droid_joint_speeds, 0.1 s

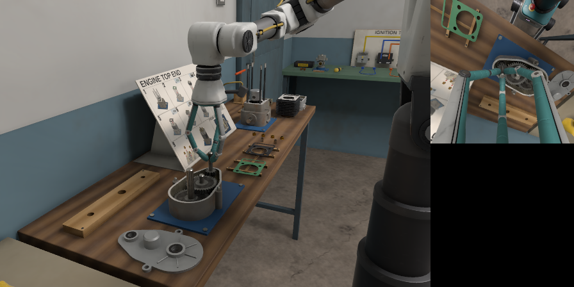R joints 62 46 -90 124 62 -84 -4, 437 -127 97, 0 0 -100, 11 99 0, 7, tips 0 -10 198, 9 5 198, -8 5 198. Torso joints 469. Base. Camera 151 615 451, 32 -87 -37, -94 -34 -1

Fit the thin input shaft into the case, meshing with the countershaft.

[-0.03, -0.01, -0.01, -0.04, -0.03, 0.03, -0.01, 1.00, 0.000, 0.000, 0.000, 0.000, 0.000, 0.000, 0.000, 0.000, 0.000, 0.000, 0.000, 0.000, 0.00]
